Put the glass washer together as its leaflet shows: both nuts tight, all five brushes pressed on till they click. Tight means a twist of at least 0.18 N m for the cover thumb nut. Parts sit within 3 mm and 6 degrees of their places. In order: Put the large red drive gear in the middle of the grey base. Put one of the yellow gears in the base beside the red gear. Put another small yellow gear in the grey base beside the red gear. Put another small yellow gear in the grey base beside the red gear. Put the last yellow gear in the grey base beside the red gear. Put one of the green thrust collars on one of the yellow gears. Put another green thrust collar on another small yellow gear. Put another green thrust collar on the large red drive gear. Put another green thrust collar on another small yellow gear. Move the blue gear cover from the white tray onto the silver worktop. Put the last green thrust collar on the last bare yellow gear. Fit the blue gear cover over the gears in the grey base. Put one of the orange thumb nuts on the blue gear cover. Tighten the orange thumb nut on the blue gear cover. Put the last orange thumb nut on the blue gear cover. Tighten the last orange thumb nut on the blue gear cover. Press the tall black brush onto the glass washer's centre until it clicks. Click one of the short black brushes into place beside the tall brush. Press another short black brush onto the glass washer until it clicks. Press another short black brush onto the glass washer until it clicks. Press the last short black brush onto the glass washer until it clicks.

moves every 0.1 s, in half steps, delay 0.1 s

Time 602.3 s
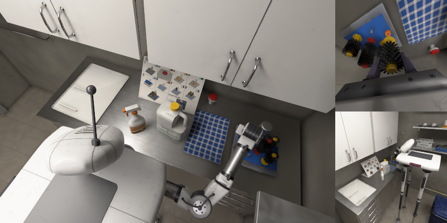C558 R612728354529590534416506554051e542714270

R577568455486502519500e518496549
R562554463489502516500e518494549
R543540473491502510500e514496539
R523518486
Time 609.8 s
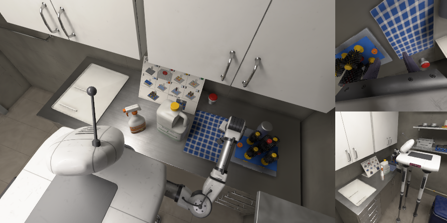C558 R588737361517595525417501555062e542717271

hold
R499500502
hold
hold
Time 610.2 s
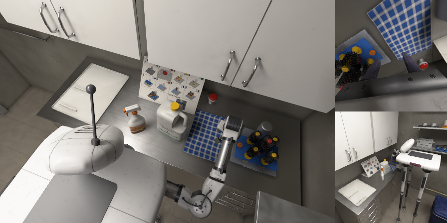C558 R587737362517595525416500555062e542717271

hold
hold
hold
hold
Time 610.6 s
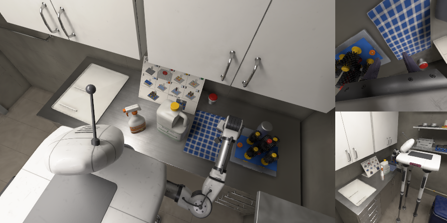C558 R586737362517595525416500555062e542717271

hold
hold
hold
hold
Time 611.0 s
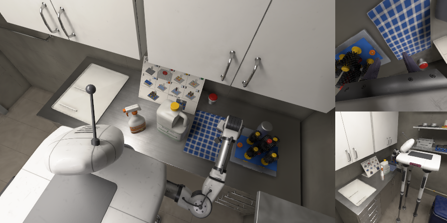C558 R586737362517595525416500555062e542717271

done
